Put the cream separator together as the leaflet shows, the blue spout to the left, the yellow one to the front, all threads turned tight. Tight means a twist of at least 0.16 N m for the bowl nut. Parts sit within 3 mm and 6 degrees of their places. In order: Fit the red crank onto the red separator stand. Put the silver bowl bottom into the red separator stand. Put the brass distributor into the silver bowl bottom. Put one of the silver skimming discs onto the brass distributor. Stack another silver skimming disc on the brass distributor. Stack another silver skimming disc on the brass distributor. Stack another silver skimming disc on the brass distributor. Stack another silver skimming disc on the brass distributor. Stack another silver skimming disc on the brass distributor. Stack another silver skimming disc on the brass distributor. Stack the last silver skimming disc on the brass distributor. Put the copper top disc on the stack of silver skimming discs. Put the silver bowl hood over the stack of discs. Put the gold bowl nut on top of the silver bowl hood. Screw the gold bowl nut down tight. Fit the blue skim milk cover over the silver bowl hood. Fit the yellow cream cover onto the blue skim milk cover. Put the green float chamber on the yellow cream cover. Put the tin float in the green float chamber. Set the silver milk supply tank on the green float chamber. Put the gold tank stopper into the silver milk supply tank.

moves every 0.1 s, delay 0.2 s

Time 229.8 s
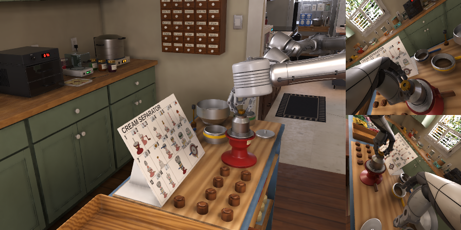C521 R594606602500600500404500474083t510501634i526600635m507601636r489543571e686565661 L565611546500600500599500488030t515472634i526426635m507426635r489457571e552559458

hold
hold
Lt500499500i500503500m500503500
Lt500497500i500505500m500504500
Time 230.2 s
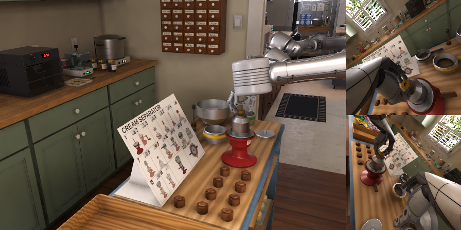C521 R594605602500600500404500474083t510501634i526600635m507601636r489543571e686565661 L565611546499600500599501488030t515472634i526426635m507426635r489457571e552558459

Li500505500m500504500
Lt500497501i500505500m500505500
Lt500497501i499500500
Lt500501500i499502499m499500500
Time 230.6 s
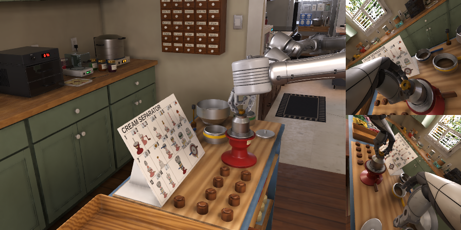C521 R594605602500600500404500474083t510501634i526600635m507601636r489543571e686565661 L565611546499600499599501488024t515470634i526429636m507430635r489457571e552558459

Lt500495498i499505499m500502499
Lt501489497i499508498m500504498r500500497
Lt501489497m500505498
Lt501489497i499508498m500506498r500500497
L500501499500511500500t501489497i499509498r500500497
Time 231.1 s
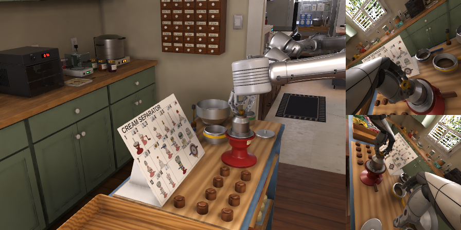C521 R594605602500600500404500474083t510501634i526600635m507601636r489543571e686565661 L565611546499600499599501488022t515469634i526430636m507431635r489457570e552558459

L500501499500534499500t501489497r500500497
L500501499500553498500t501490497i499508498r500500497
L501501498501561498500t501488497r500499497e504482455
L501501498501562499500t501487497i498508498m500506498r500499497
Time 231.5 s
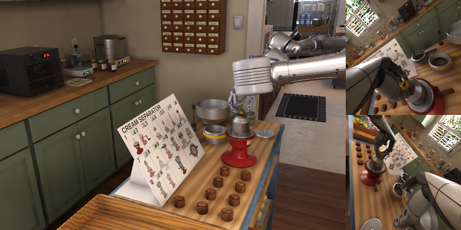C521 R594605602500600500404500474083t510501634i526600635m507601636r489543571e686565661 L565611546499600499595500468020t515469634i526431636m507432635r489456566e552556453

L501501498501560499500t501485496i498509497r500499497
L501501498501556498500t501485496i498510497m499507497r500499498e502465493
L501501498501547498500t501485496r500499498e500455512
L501501498501539498500t501485495r500499499
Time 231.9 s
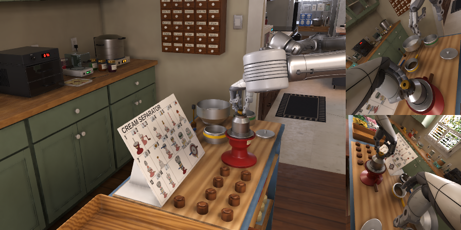C521 R594605602500600500404500474083t510501634i526600635m507601636r489543571e686565661 L564612546499600498536498407020t516468634i526431636m507432635r489455562e555547434

L500501498501536499500t501484496r500499499
L499501498500537500500t501484496e494498527
L500500498500538500500t501484496e491532523
L500501498500540499500t501485495e490542529
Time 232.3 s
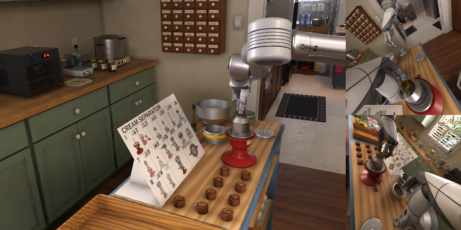C521 R594605602500600500404500474083t510501634i526600635m507601636r489543571e686565662 L564612546499600499476499403020t516468634i526431636m506433634r489454561e556530437

L500501498499547498500t501484495
L500501498499556499500t501485495
L501501499499561500500t500486496i498511497e495517567
L501501499499560500500t500486496
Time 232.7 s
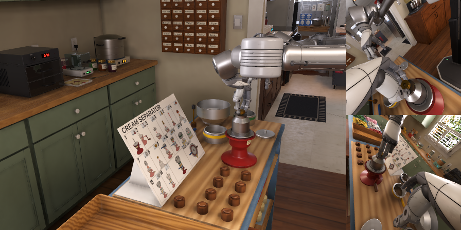C521 R594605602500600500404500474083t510501634i526600635m507601636r489543571e686565661 L564612546499600500426500433020t516467634i526430636m506432635r489454560e553543445

L501500498498542500500t500485496m501507498
L500500498498519500500t500485496
Lt500484495m500506498
Lt500486496i499509497m500505498
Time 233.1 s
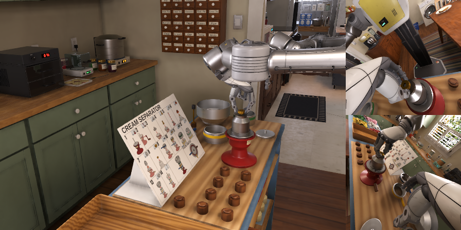C521 R594606602500600500404500474083t510501634i526600635m507601636r489543571e686565661 L564612547501600501400501504020t515468634i525431636m506433634r489454560e552548464

Lt500491498i499506498m500503499
Lt500496499i500503499m500501499
Lt500501500i499500500m501500500
Li499500500m501500500
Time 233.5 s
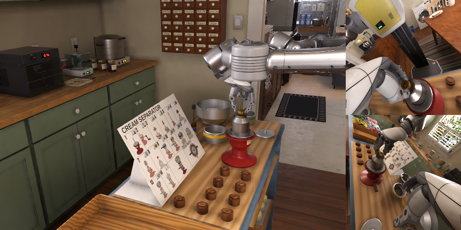C521 R594605602500600500404500474083t510501634i526600635m507601636r489543571e686565661 L564612547500600500400500508020t515468634i526431636m507432635r489454560e552548466

Lt500501500i500499500m500499500
Lt500501500i500499500
Lt500502500i500498500m500498500
Lt499503500i500497500m500497500
Lt500502500m500497500
hold
Li500499500r500501504
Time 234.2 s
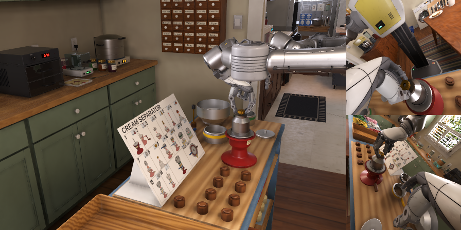C521 R594605602500600500404500474083t510501634i526600635m507601636r489543571e686565661 L564612546500600499400500508028t515472634i526427636m507428635r489454560e552548466

Lm500499500r500501506
L501501498500498500500r500501506
L501501497501480501500r500501506e499497491
L500501496501456501500r500501505e499491469
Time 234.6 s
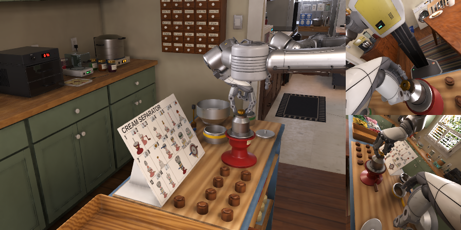C521 R594605602500600500404500474083t510501634i526600635m507601636r489543571e686565661 L564612546500600499400500508030t515472634i526426636m507426635r489455565e552548466

L500500495501442501500r500501504e501486456
L500500495501439501500
L500500497502444500500i500500499
L500499499503451500500e505475479
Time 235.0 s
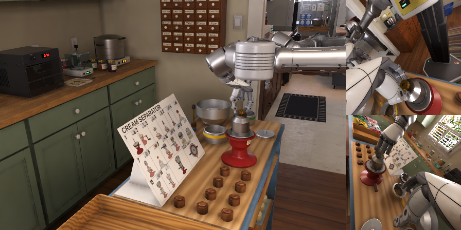C521 R594605602500600500404500474083t510501634i526600635m507601636r489543571e686565661 L564612546498600498414498448031t515473634i526426636m507426635r489456571e552545452

L501500499502456500500
L501500498502459500500e503485492
L502501498502461500500
L503500498502462500500
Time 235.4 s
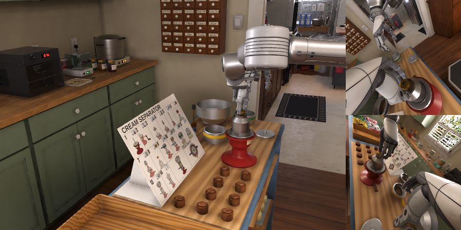C521 R594605602500600500404500474083t510501634i526600635m507601636r489543571e686565661 L564612546499600497468497405031t515473634i526425635m507426635r489456571e555535438

L502501498502455501500
L501501499502446502500
L501500500502440502500e491536538
L501500500502438501500
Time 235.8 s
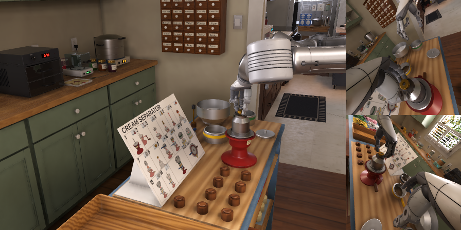C521 R594605602500600500404500474083t510501634i526600635m507601636r489543571e686565661 L565612545500600498528498404031t515473634i526425635m507425635r489456571e556542432

L501500500501438501500i500501500
L501499500500438502500e495514579
L501500500499456502500e498502565
L501500499499480502500
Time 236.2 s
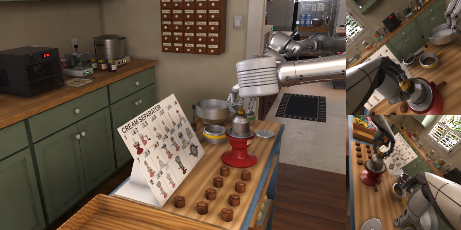C521 R594605602500600500404500474083t510501634i526600635m507601636r489543571e686565662 L565612546501600501592499461031t515473634i526426635m507426635r489456571e553555446

hold
hold
hold
hold
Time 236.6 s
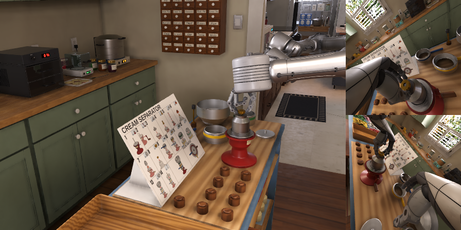C521 R594605602500600500404500474083t510501634i526600635m507601636r489543571e686565661 L565612546500600500599500489031t515473634i526426635m507426635r489456571e552556459

Lt500498500i500501500m500502500
Lt501496500i500504500m500505500
Lm500505500
Lt501496500i500504500m500505500
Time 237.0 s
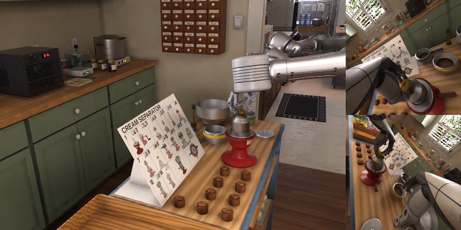C521 R594605602500600500404500474083t510501634i526600635m507601636r489543571e686565661 L565612546500600500599500489029t515472634i526426635m507427635r489456571e552556459

Lt500501500i499500500m500501500
Lt500494498i499503499m500503498r500500499
Lt501487496i499506498m500505497r500500497
Lt501483495i499508498m500507497
Lt501485496r500500497
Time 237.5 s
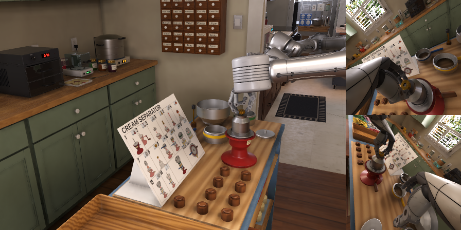C521 R594605602500600500404500474083t510501634i526600635m507601636r489543571e686565661 L565612546500600500599500489022t515469634i525429635m507431635r489456571e552556459

Lt501485496r500500497
L500500499500507500500t501485496i499508498r500500497
L500501500500529500500t501485496r500500497
L500501500500551499500t501486496i499507498r500499497e501487464
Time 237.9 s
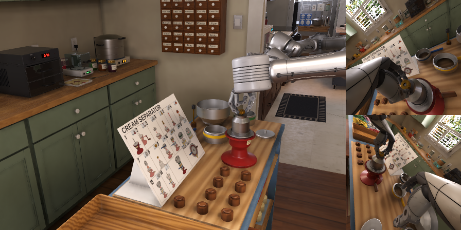C521 R594605602500600500404500474083t510501634i526600635m507601636r489543571e686565661 L565612546500600499599500485021t516468633i525430635m507432634r489456566e552555458

L500501499500561499500t500490497i499504499m500504499r500499497
L501501498501562499500t500488497i499505499r500499497e505478460
L501501499501561499500t500486496i499507498m500505498
L501501499501557498500t500485496i499508498m500506498r500499498
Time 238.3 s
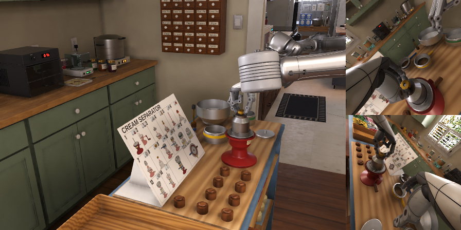C521 R594605602500600500404500474083t510501634i526600635m507601636r489543571e686565661 L565612546499600498568499426021t516468634i525430635m507432635r489455563e553551443

L501500499501548498500t500486496
L501500498502539498500t500485496r500499499e500458521
L501500498501535499500t500485496
L500500498500534500500t500485496e497480531
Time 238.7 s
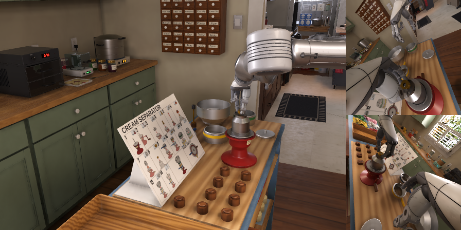C521 R594606602500600500404500474083t510501634i526600635m507601636r489543571e686565661 L564612546499600498498498400020t516468634i525430635m507432635r489454560e556537434

L500501499500535500500t500485496e493516523
L501501499499537499500t500486496e490541522
L501500498499541499500t500485495
L501501498499549499500t500485495
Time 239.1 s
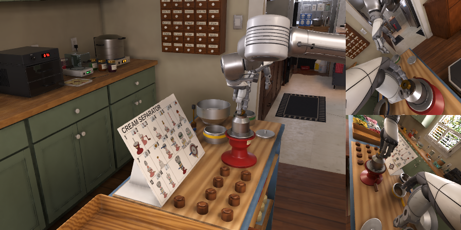C521 R594605602500600500404500474083t510501634i526600635m507601636r489543571e686565661 L564612546499600500451499413020t516468634i525430635m507432635r489454560e555530440

L502501498499557500500t500486496
L502501498499561500500t499486496e496516569
L501500498498555499500t499486496
L501500498498533500500t500485496
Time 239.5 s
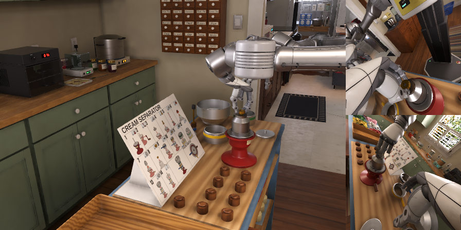C521 R594605602500600500404500474083t510501634i526600635m507601636r489543571e686565661 L564612547499600501405499468020t516468634i525430635m507432635r489454560e552544452

Lt499485496
L500500496499502501500t499486496m500504499
Lt499486496
Lt499485495m500505498
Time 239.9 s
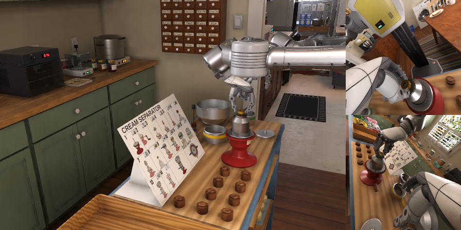C521 R594605602500600500404500474083t510501634i526600635m507601636r489543571e686565661 L564612547500600500400500508020t516468634i525430635m507432635r489454560e552546465

L501500498500500500500t499485496
Lt499485496
Lt499485495
Lt499485495
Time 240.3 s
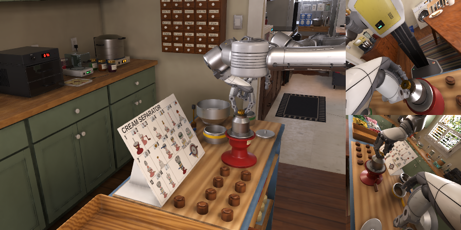C521 R594605602500600500404500474083t510501634i526600635m507601636r489543571e686565661 L564612547500600500400500509020t516468634i525430635m507433635r489454560e552546466

L501500498500500500500t499485495
Lt499485496
L501500498t499485496
Lt499485496
Lt499487496i499506498m500504499
Lt500494498i500503499m500501499
Lt500501500i500499500m500499500
hold
Li500499500m500499500
Lt500500499i500499500m500499500
Lt500501500i500497500m500497500
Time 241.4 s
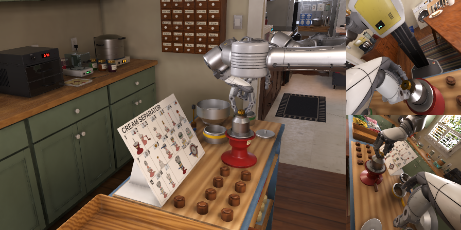C521 R594605602500600500404500474083t510501634i526600635m507601636r489543571e686565661 L565612547501600500400500509024t515471634i526429635m507432635r489454560e552546466

Lt500502500i500498500
hold
Lm500497500r500501503
L501501498500498500500i500499500r500501506
L500501496499479501500r500501506
L499501494499456501500r500501506e499493470
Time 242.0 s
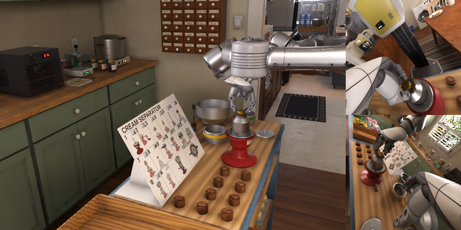C521 R594605602500600500404500474083t510501634i526600635m507601636r489543571e686565661 L565612547500600500400500509029t515472634i526427635m507428635r489454561e552546466

L499501493500442501500r500501505e501487455
L500500494502439501500r500501504e503483457
L501500497502445500500e505480466
L501499499502453500500m500501500e505473482
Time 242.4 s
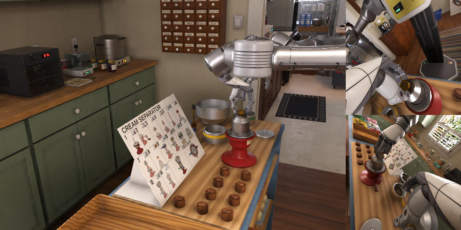C521 R594605602500600500404500474083t510501634i526600635m507601636r489543571e686565661 L564612546499600498409498458030t515473634i526426635m507426635r489456569e552543452

L500500499502458500500
L500500498502461500500e504480494
L502501497502464500500
L503500498502465501500
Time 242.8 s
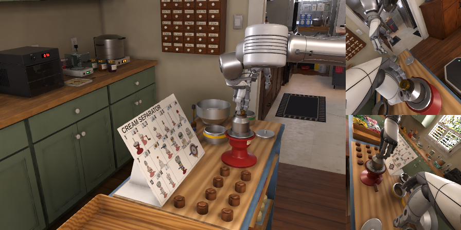C521 R594605602500600500404500474083t510501634i526600635m507601636r489543571e686565661 L564612546499600497459497409031t515473634i526426635m507426635r489456571e555533439

L502501498502461501500
L501501498502452501500
L501501499502444501500e492542526
L501500500501440501500e490530546
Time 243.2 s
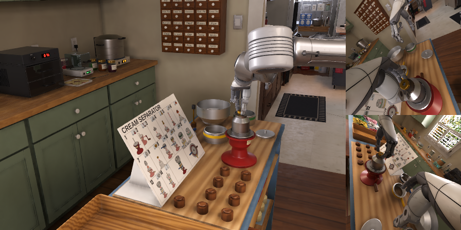C521 R594605602500600500404500474083t510501634i526600635m507601636r489543571e686565661 L565612545500600498511498401031t515473634i526425635m507426635r489456571e556538433

L501500500501439502500i500502500
L501501500500438502500e492516574
L501500500500445502500
L501499500499468502500
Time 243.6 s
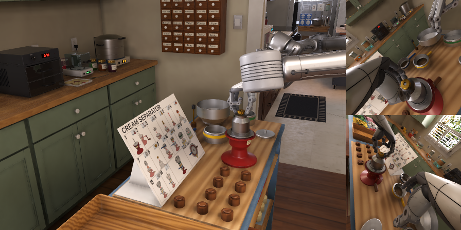C521 R594605602500600500404500474083t510501634i526600635m507601636r489543571e686565661 L565612545501600500581499442030t515473634i526426635m507426635r489456571e553551444

L501500498499489502500i500499500r500500501
L500501497499498501500
hold
hold
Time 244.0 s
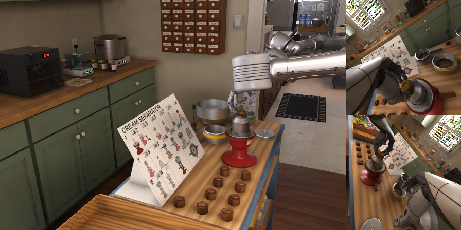C521 R594605602500600500404500474083t510501634i526600635m507601636r489543571e686565661 L565612546500600500599500489030t515473634i526427635m507426635r489456571e552555459

Lt500499500i500503500m500502500
Lt501496500i500505500m500504500
Li500505500m500504500
Li500505500m500505500
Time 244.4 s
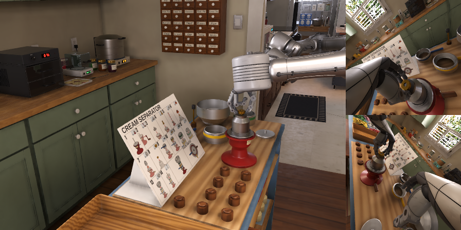C521 R594605602500600500404500474083t510501634i526600635m507601636r489543571e686565661 L565612546500600500599500489030t515473634i526426635m507426635r489456572e552555459

Lt500501500i500501500m500501500
Lt500495499i499504499m500502499r500500499
Lt501488497i498507498m500504498r500500497
Lt501484495i498509497m500506497
Lt501486496r500500497
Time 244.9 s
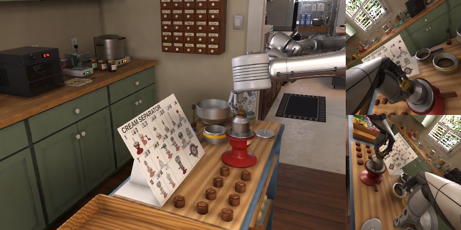C521 R594605602500600500404500474083t510501634i526600635m507601636r489543571e686565661 L565612546499600500599500489023t515469634i526430636m507431635r489456571e552555459

Lt500490498i499508498m500504499r500500497
L501500498500504500500t500491498r500500497
L501500499500515500500t500490498r500500497
L501501499500525499500t500490498r500499497
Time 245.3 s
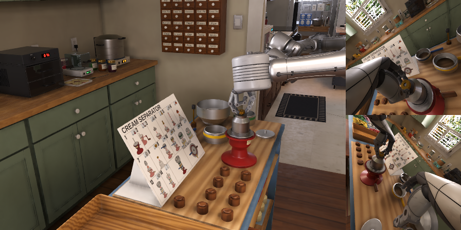C521 R594605602500600500404500474083t510501634i526600635m507601636r489543571e686565661 L565612546499600499599500488021t516468634i526430635m507432634r489456567e552555459

L501501499500530499500t500490498r500499497e500492483
L501501499501535499500t500490498r500499497
L501501499501546499500t500488496i499509497m500505498r500499497e503487469
L502501499501556499500t500486496i499510497m500506498
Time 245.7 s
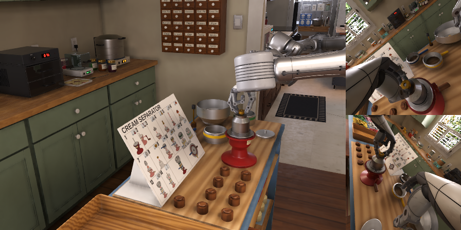C521 R594605602500600500404500474083t510501634i526600635m507601636r489543571e686565661 L565612546500600499589500454021t516468634i526430636m507432635r489455563e552553451

L502501498501560499500t500485495r500499498
L502501498501557498500t500485496e503465493
L502501498501547498500t500486496
L503501499501538498500t500486496e500455525
